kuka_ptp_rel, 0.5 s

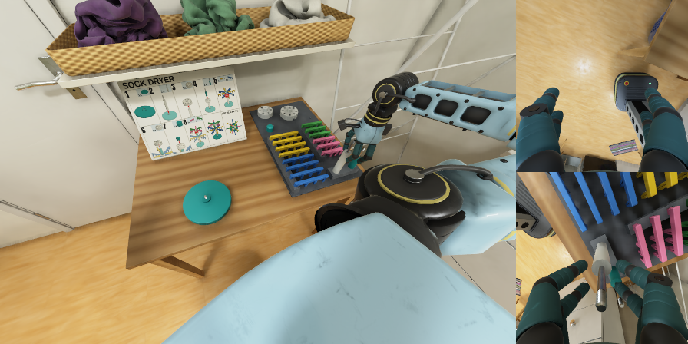R joints 71 129 -83 120 -84 78 -144, 220 -541 134, 0 0 -100, 71 -70 0, 37, tips 19 -27 131, 19 27 131, -19 27 131, -19 -27 131. L joints 21 103 -9 122 -73 93 -60, 353 378 237, 0 0 -100, 0 -100 0, 112, tips 19 66 131, 19 -66 131, -19 -66 131, -19 66 131. Torso joints 629. Base. Head -38 54. Camera 109 -45 570, 46 -36 -81, -62 -79 0

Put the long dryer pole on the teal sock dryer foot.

R: PTP_REL {A1 0.08, A2 -0.14, A3 0.23, A4 -0.53, A5 0.87, A6 0.55, A7 -0.53}
R: GRIP(16.3)
R: SET_thumb({thumb_x 0.0, thumb_y 8.2, thumb_z -2.0})
R: SET_index({index_x 0.0, index_y -11.9, index_z -3.1})
R: SET_middle({middle_x 0.0, middle_y -11.9, middle_z -3.0})
R: SET_ring({ring_x 0.0, ring_y 12.0, ring_z -3.1})
L: PTP_REL {A1 -0.04, A2 -0.02, A3 0.06, A4 0.00, A5 -0.01, A6 0.02, A7 0.02}
